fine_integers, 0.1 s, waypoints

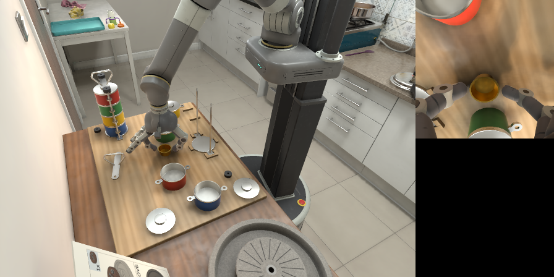R 544 171 36, 0 0 -100, 96 -27 0, 57, tips 0 -41 165, 30 124 157, 0 39 166, -30 125 157. Base. Camera 569 918 701, -19 -74 -64, -97 24 1
54402,17090,3601,-25024,-18988,-4,5735,0,-4144,16459,3034,12439,15682,0,3921,16648,-3034,12460,15711,0,0,0

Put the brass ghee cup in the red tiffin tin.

54498,17052,3558,-25081,-19007,-113,5527,0,-4094,16368,3034,12379,15762,0,3721,16348,-3034,12470,15730,6,0,5
